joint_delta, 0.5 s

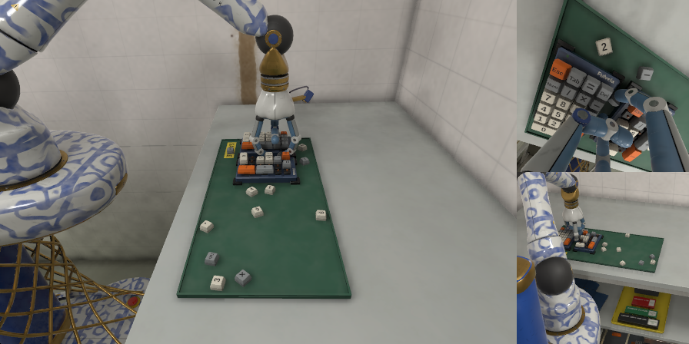R joints -37 47 -33 88 29 54 86, 566 139 27, 0 -1 -100, 0 -100 1, 40, tips 0 29 102, 25 14 147, -24 14 147. Torso joints 498. Base. Camera 554 -497 372, -4 84 -54, 100 3 -3

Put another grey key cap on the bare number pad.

R489483499534498485498499t500500500i499499500m500500500
